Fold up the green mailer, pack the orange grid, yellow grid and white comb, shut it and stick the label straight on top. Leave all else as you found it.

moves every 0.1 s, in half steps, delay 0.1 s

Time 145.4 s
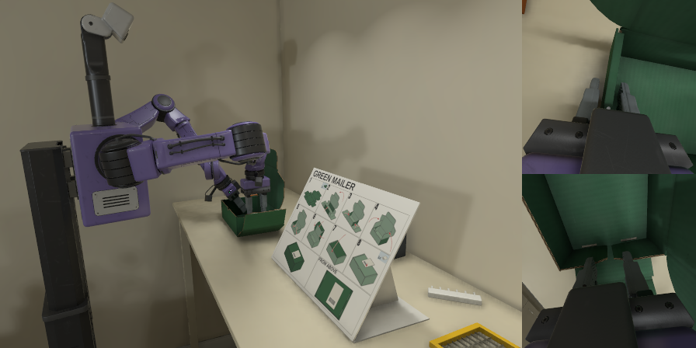C511 R493599557501600501594499535041e491524475 L478610613552583519533500406030e399503628

R507454486500532502476 L495508483494500532528
R511442482500544502500 L495506476494498542500
R511450475500548502496e497464476 L496504472495498544514
R511462473501548504500e499474474 L494502471493498544500
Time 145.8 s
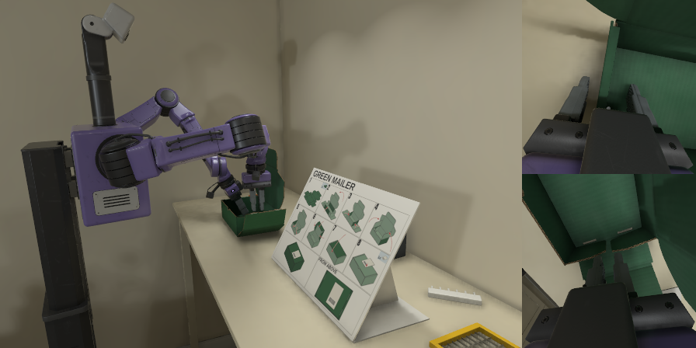C511 R494592555500600501598499518013e490519473 L478612611537591517534504406071e405497620

R507472476501548504500e499478474 L490508469490498543500
R508480478501548504500e498480472 L492524479492498530500
R508484478501548504497e498482472 L495538487
R509486474503548504500 L499532494
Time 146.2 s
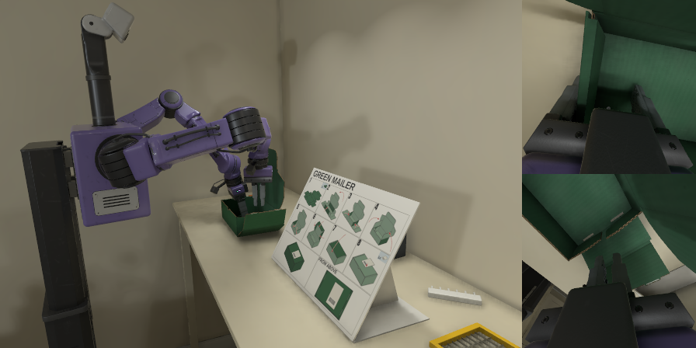C511 R496588551499600502599501489010e490515469 L477614607517598513534507406072e410499616

R509486472503548504500
R513488473503548504500 L497522496500500502500
R513490475501548506500
R513490475501548506500e496486470
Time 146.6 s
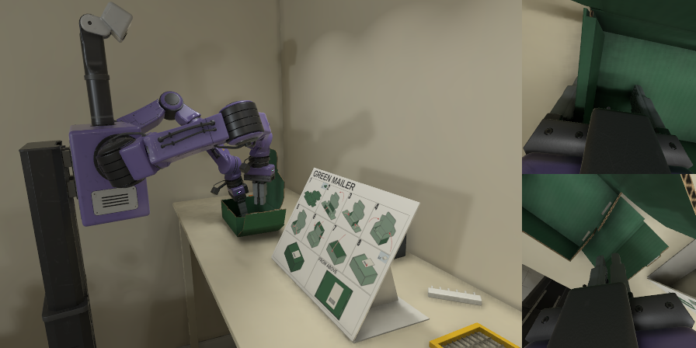C511 R497585547498600504592503462010e490511464 L477614606517598512534505406071e411501617

R511488475501548506497e496488470 L497522496503500504500
R513488473501548504500e494486471
R513488475503548504500e494488471
R513488475503548504500
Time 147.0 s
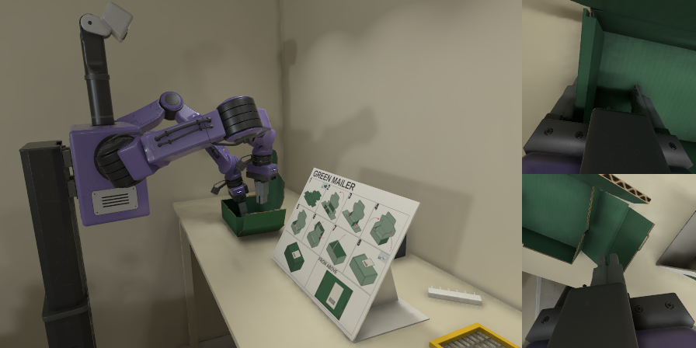C511 R498583542497600506578506437005e489509459 L477614606516598511534505406071e411501617

R513488475503548505495
R513488473501548506500
R513490473501548506500
R516492468503548505500
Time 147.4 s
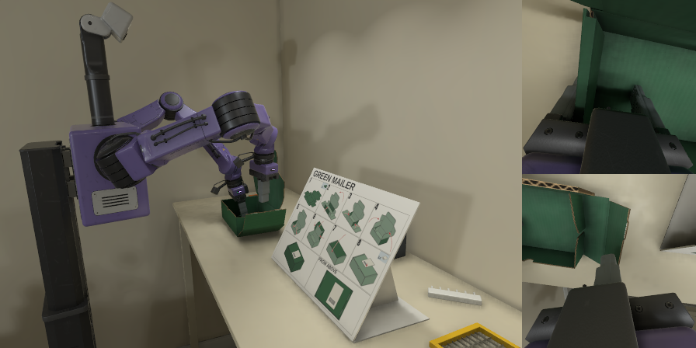C511 R500580538497600509557509418000e488506453 L477614606516598511534505406071e411502617

R520500457505546505500e490500449
R527518433512534508500e490524418
R534534416516518507500e486544399
R529534431513508505500
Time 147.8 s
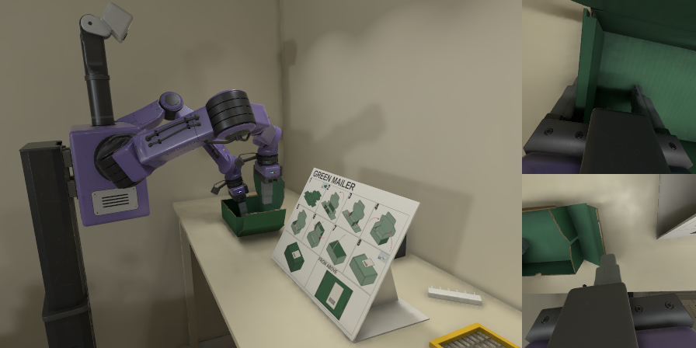C511 R503581529496599514535514407000e486506445 L477614606516598511534505406071e411502617

hold
R508508490502500502500
hold
R502502502
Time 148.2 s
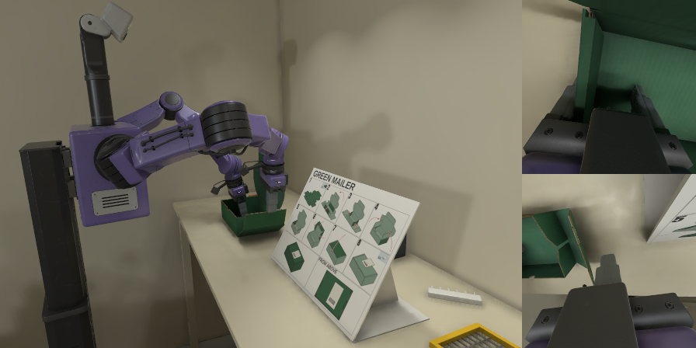C511 R505584522495598519533520408000e484511434 L477614606516598511534505406071e411502617

hold
R500520508505500503500
R491554524511502506500
R483572546520502508500
